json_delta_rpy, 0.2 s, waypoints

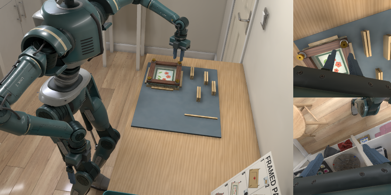R 222 -352 16, 0 -1 -100, 1 100 -1, 110. L 382 500 101, 1 -1 -100, 95 -32 1, 33. Base. Camera 702 -1020 1003, -25 75 -61, 94 34 4

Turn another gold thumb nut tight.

{"right": {"position": {"x": 0.4, "y": 0.1, "z": 0.0}}, "left": {"position": {"x": 6.7, "y": 14.3, "z": -0.4}, "rotation": {"roll": 0.0, "pitch": 0.0, "yaw": 18.6}}, "base": {"forward": -0.1, "left": 0.1, "turn_left": 0.0}}
